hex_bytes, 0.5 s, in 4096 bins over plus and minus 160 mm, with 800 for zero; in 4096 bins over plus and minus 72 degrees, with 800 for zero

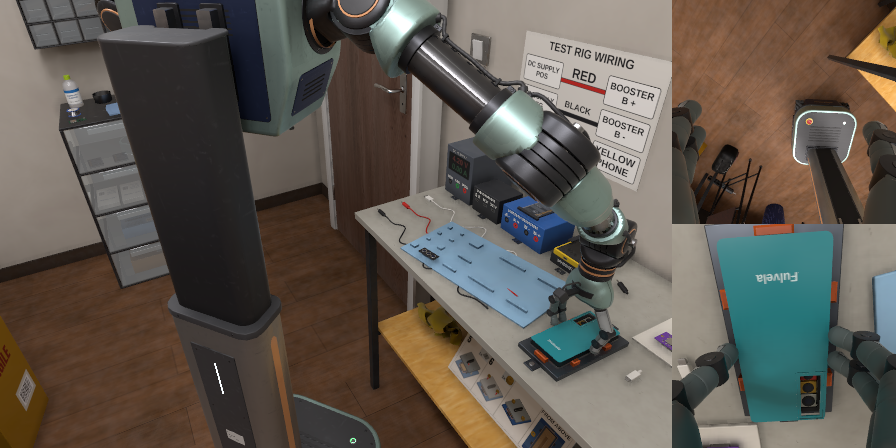R 436 734 709, -4 100 -1, -41 -1 91, 74, tips 0 -47 146, 12 44 147, -12 44 147. L -235 524 1420, 0 100 0, 89 0 -45, 126, tips 0 75 145, 12 -74 147, -12 -74 147. Base. Camera 775, -3 54 84, 100 6 0

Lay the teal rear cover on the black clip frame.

7F7804839800800800717800800800800800800800800800800800800800800800000800800800800800800800800800800800800
